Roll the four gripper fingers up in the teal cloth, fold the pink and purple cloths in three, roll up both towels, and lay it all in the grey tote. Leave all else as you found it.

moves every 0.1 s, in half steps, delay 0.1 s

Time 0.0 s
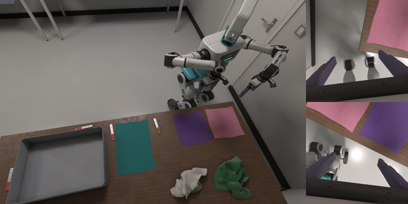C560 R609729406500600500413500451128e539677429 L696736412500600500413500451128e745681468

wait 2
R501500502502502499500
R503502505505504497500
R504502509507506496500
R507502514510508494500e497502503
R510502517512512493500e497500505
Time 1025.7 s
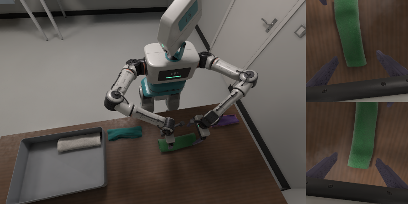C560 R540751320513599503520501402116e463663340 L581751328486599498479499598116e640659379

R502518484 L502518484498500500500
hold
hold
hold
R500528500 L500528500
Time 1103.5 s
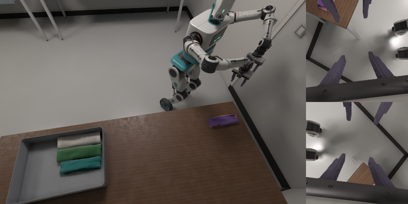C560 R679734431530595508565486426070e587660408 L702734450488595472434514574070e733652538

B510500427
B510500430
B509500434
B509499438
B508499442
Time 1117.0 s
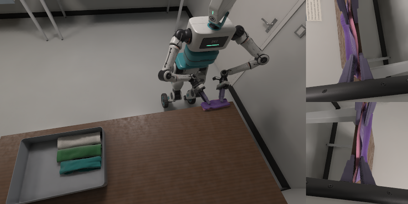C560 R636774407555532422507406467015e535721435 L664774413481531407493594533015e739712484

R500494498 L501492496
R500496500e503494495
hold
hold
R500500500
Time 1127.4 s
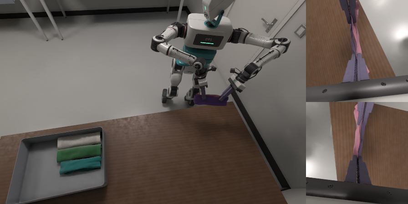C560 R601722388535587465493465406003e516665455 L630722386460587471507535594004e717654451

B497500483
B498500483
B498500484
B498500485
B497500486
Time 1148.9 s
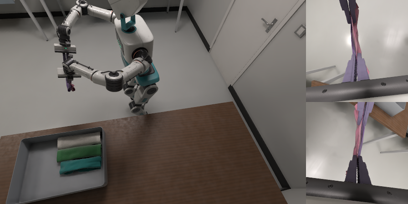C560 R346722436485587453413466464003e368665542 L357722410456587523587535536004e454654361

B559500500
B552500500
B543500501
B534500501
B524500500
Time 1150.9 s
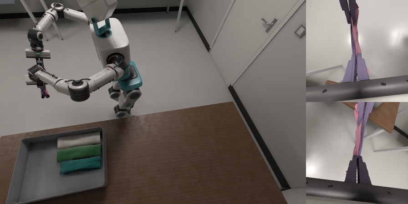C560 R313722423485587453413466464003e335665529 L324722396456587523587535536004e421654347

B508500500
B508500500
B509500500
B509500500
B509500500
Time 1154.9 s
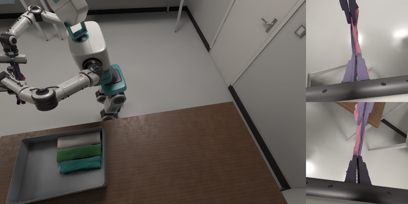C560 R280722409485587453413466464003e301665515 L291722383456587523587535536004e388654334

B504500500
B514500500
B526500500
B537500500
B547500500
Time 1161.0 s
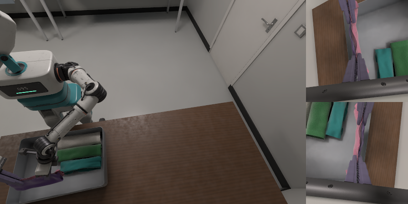C560 R350727252541588476519466408003e255669299 L378727258473588462481534592004e437658345

R487530470499502506500 L489530468500498494500e468506471
R490530475 L490532473e469506474
R491534479497502505500 L493536480501498494500
R492542482499504506500 L494540482501498494500
R494546484499504506500e516510496 L496544484501496494500
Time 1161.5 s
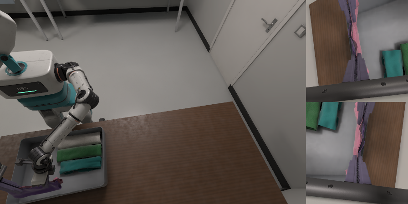C560 R348736245536590474519466408003e258673298 L375736250477590463481534592004e429661338

R493548486498502508500 L495550488501496494500
R494546490 L496546491500498494500
R497542495499502504500 L498542493500498494500
R497536497497502503500 L499538496499498496500
R498532500 L502534499499498498500
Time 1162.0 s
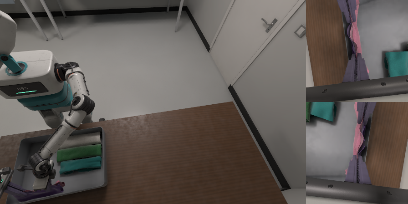C560 R346748242531591473519466408003e261677297 L374748248483591463481534592004e424666334

R500528500498500501500 L502528500e497506497
R500526500496500501500 L502526500496500499500e497502497
R498524500496500499500 L500522500
R499520498 L500518500496500499500
R500510500498500500500 L500512500498500500500
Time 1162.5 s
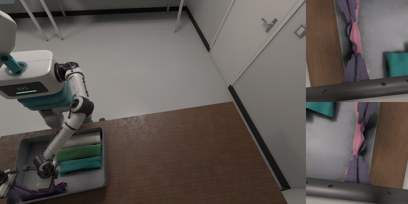C560 R346756242531590470519463409003e261680297 L374756247484590460481537591004e424668333

hold
hold
hold
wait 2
L502498499
hold
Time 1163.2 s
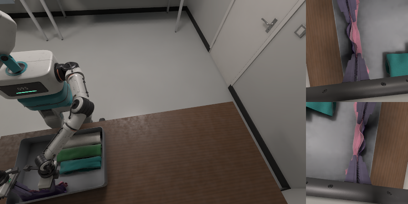C560 R346756242531590469519462409003e261680297 L374757247483590460481537591004e424669333

hold
L500500500
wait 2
R498506501496500499500 L501506502496500499500
R497512505492500498500 L500510506492500498500
R496514507492500498500 L499514510490500498500
R498514510492500500500e489496501 L499514510490498498500e507498504
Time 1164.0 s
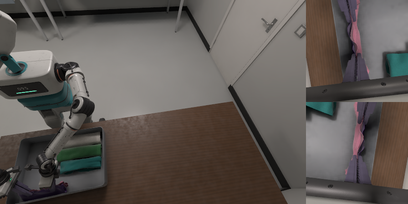C560 R346758242532588466518459411003e258681297 L374758248484588456482541589004e425668334

R497518514490500499500e489496501 L499518512492498498500e511506505
R496516516490500498500 L498520516492500498500e511508505
R494518517492500498500 L498518518490500498500e511508505
R494518517492498500500 L496516517492500498500e513514505
R496516516494500500500 L498516516494500499500e512520503
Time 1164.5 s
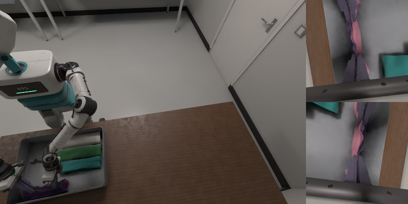C560 R345763246533585459517451414003e255682298 L373763252486585449482549585004e428670335

R499516512496500499500 L499516514496500499500e510520502
R497514512496500499500 L499514510496498499500
R497514512496500499500 L498514510496498499500
R498512510 L498512510
R498512508 L500512508498500500500
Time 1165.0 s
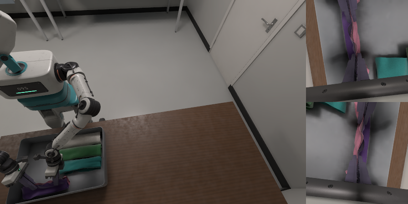C560 R345767250534583455517448417003e253685298 L372767255486583445482552583004e430674336

hold
R500504502 L500506502
L500502500
hold
hold
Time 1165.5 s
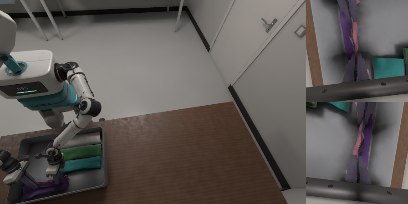C560 R344768251534582455517447417003e253685298 L372768256486582445483553583004e431675336

R498504501496500501500 L501504502498500500500
R497506503492500500500 L499506504494500499500
R499508504492500498500 L499508504494500499500
R500506502494500499500 L501506502494498499500
R500504502 L501504502
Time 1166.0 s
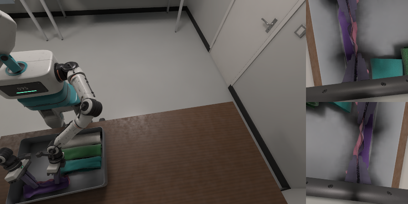C560 R344769251535579451517443420003e252687299 L372769257487580441483557581004e432677337

hold
L500502500
hold
R498502500500500500510 L500502500500500500510
R499502496500500500504 L501502496500500500504
R501500494500500500508 L501500494500500500507
R503498495 L501500494
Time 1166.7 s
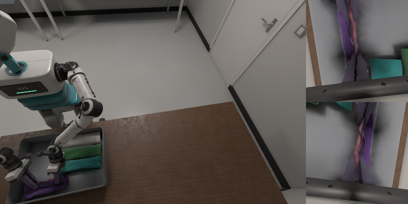C560 R344770251535579450516442420014e252688299 L372769257487580441483557580014e432677337

R503496497500500500503 L501496496500500500503
R500494498 L500494498
R500494500
R498494501498500500500 L500494502496500499500
R497492505494500500500 L500490506492500498500
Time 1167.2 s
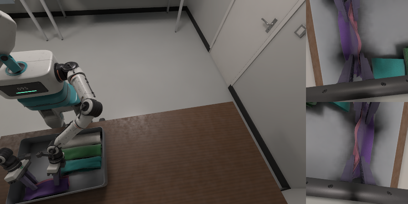C560 R344768250535579450516442420017e252687299 L373768256488579440483558580017e432677337

R494488509488500499500 L503488511488500497500
R491484512486500497500 L503484513486500497500
R491482512488500497500 L503480513488500497500
R493480511492500498505e489492503 L501480513492500498505e510492509
R498480510502500500500 L499480510502500500500
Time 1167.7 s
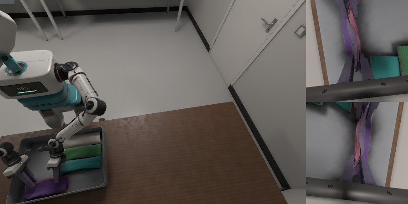C560 R342764253537573442515434426017e248687300 L373764260490573432485566573017e436678340

R500478508514500503509 L496480509514500503509
R503476513525500506500 L491478510526500504500
R504474516532500506504 L491474512532500506504
R503470513532500506500 L493468513531500508500
R503468513530500505505 L493468511529500507505
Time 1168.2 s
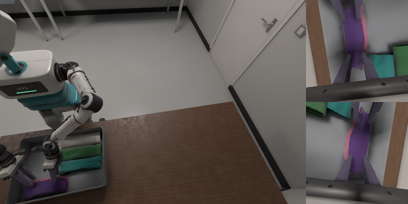C560 R342757257533585459518452414030e250677299 L372757263486585450482548586030e433665339

R501466513523500506500 L493466511525500506500e486472499
R499464512517500504505 L495464511520500503505e493478502
R499460512516500502500 L497460512516500502500e499486504
R499460512514500501505 L499460512514500503505e502486507
R498458508510500502500 L498458510510500502500e502486507
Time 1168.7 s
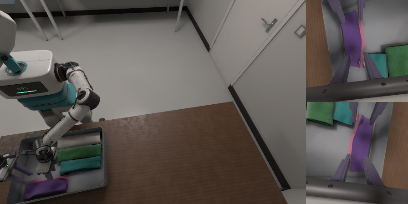C560 R342746260530592475519469407045e251672299 L371746266482592466481531593045e432660340

R498458508508500502500 L498458508508500502500e501490504
R499474506 L499474506e501492504
R500492502502500500500 L500492502
hold
hold
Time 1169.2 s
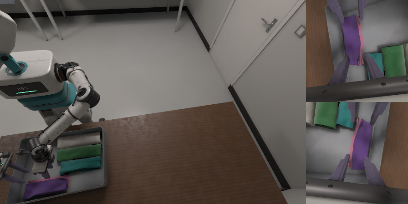C560 R342740261529593479519472406045e252669300 L370740267481593469480528594045e432658341

R490478516502500500515e490482506 L503478519504500501515
R480456532506500501530e479472511 L509456537506500501530
R474446539508500502500e474472514 L513446547506500501500
R472450538508500502535 L513450547508500502539
R470454536506500501500 L515454545
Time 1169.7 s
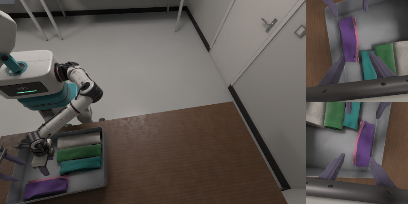C560 R337730269528594483520477405090e246663303 L373730276480594473480523595090e437653348

R470456536506500501509 L515456545506500500509
R470458536 L517458546506500500500
R469462533504500501510 L520460544504500501510
R469464533504500501500 L522464545504500501500e523484539
R467464533503500503509 L524464545504500501509e521484538
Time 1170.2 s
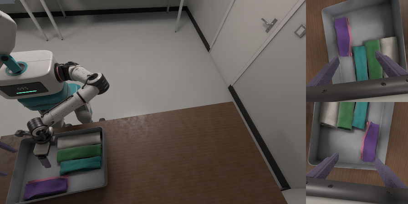C560 R329719278528595486520480404109e237659308 L378718288480595476480520596109e444649358

R465466534504500501500 L526466546504500499500
R463468534504500501510 L526468546504500499510
R461470531 L526470546
R464472528 L527474542
R479486517 L518486527
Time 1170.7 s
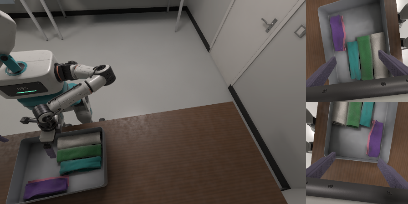C560 R318710287527595488520482404128e228657314 L385710301480595478480518596128e451648370

R492496506 L506496510
hold
hold
hold
hold
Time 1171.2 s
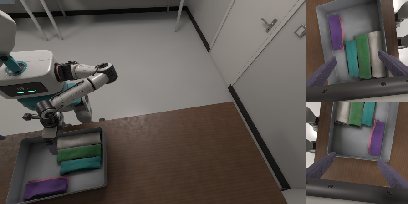C560 R317709288527596488520482404128e227657314 L386709302480596479480517596128e452648371

hold
hold
hold
hold
hold
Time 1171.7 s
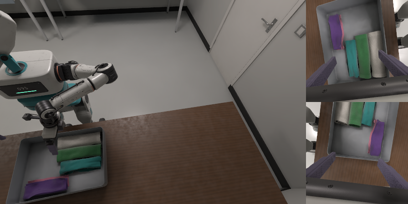C560 R317709288527596488520482404128e227657314 L386709302480596479480517596128e451648370

done
